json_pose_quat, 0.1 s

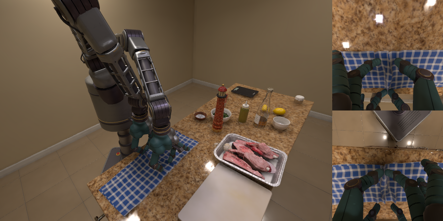R 287 -446 959, -2 2 -100, 67 75 0, 0, tips 0 -28 230, 37 124 232, 0 1 231, -37 125 232. L 412 -573 969, 1 0 -100, -67 -74 -1, 45, tips 0 38 232, 37 -156 214, 0 -36 235, -37 -156 214. Camera 466 -1155 1679, -4 84 -53, 100 1 -6
{"right": {"position": [0.287, -0.446, 0.959], "rotation": [0.014, -0.357, -0.934, -0.007], "gripper": 0.000, "thumb": [0.000, -0.028, 0.230], "index": [0.037, 0.124, 0.232], "middle": [0.000, 0.001, 0.231], "ring": [-0.037, 0.125, 0.232]}, "left": {"position": [0.412, -0.573, 0.969], "rotation": [0.002, -0.933, 0.359, -0.002], "gripper": 0.045, "thumb": [0.000, 0.038, 0.232], "index": [0.037, -0.156, 0.214], "middle": [0.000, -0.036, 0.235], "ring": [-0.037, -0.156, 0.214]}}

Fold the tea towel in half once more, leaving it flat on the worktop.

{"right": {"position": [0.288, -0.445, 0.962], "rotation": [0.015, -0.357, -0.934, -0.008], "thumb": [0.000, -0.015, 0.226], "middle": [0.000, -0.017, 0.221], "ring": [-0.037, 0.124, 0.232]}, "left": {"position": [0.412, -0.573, 0.968], "rotation": [0.003, -0.933, 0.359, -0.002], "gripper": 0.046, "thumb": [0.000, 0.039, 0.232], "index": [0.037, -0.166, 0.205], "ring": [-0.037, -0.164, 0.207]}}
